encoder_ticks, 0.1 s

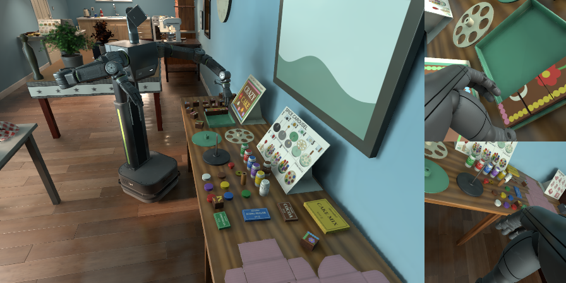R joints 125 104 -114 134 -108 71 -148, 393 -379 288, 0 0 -100, 100 0 0, 81, tips 13 -10 103, 18 89 104, 3 90 105, -11 90 102, -24 88 86. L joints 78 48 -99 66 102 -48 -30, 598 311 93, -16 15 -98, -73 65 22, 47, tips 12 -9 104, 20 -69 105, 6 -69 105, -8 -35 50, -18 -34 45. Torso joints 776. Base. Camera 1364 -1234 806, -42 74 -53, 87 50 2
3475,3236,752,3571,819,2861,367,81,13,-10,103,18,89,104,3,90,105,-11,90,102,-24,88,86,2937,2589,921,2795,3208,1497,1711,47,12,-9,104,20,-69,105,6,-69,105,-8,-35,50,-18,-34,45,776,0,0,2048

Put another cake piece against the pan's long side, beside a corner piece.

3475,3235,752,3571,819,2861,367,81,13,-10,103,18,89,104,3,90,105,-11,90,102,-24,88,86,2979,2667,879,2904,3106,1525,1979,49,12,-9,104,20,-70,105,6,-70,105,-8,-33,53,-17,-32,47,776,0,0,2048
